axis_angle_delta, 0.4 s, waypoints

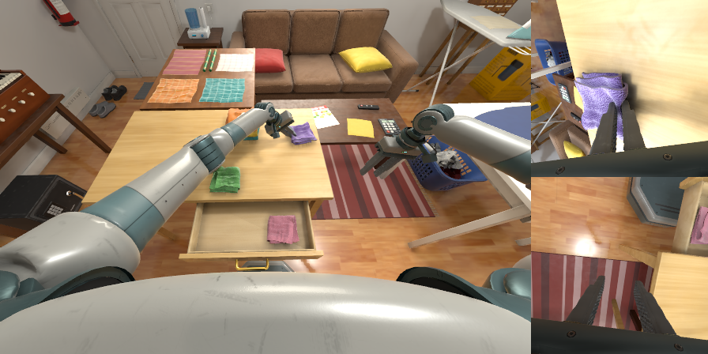R 517 -416 863, -1 18 -98, -1 98 18, 51. L 807 -142 781, 29 -57 -77, -12 78 -62, 9. Base. Head 0 57. Camera 124 -3 1444, 54 0 -84, 0 -100 0

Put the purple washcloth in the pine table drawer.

right position: 0.0 0.0 0.0; rotation: 0.96 0.22 -0.18 0.1
left position: -4.4 -1.2 13.7; rotation: -0.19 0.69 -0.70 4.9; gripper: 0.5
base: 0.0 0.0 0.0
head: 0.0 -0.1
